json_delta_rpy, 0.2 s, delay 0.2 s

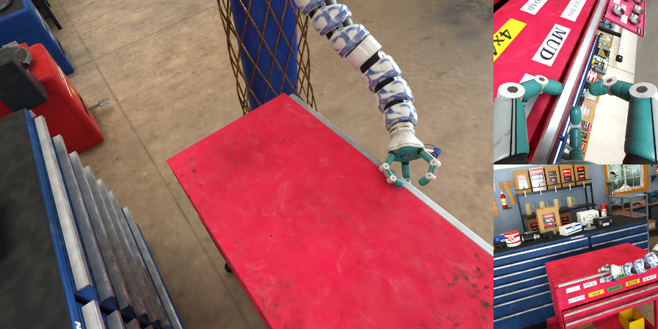R 888 -265 958, 76 -63 -18, -1 -28 96, 41, tips 0 -29 133, 24 14 132, -25 14 133. Camera 1058 -748 1640, -57 23 -79, 54 83 -15

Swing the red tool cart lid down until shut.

{"arm": {"position": {"x": 0.1, "y": 0.8, "z": 0.1}, "grip": 0.26}}
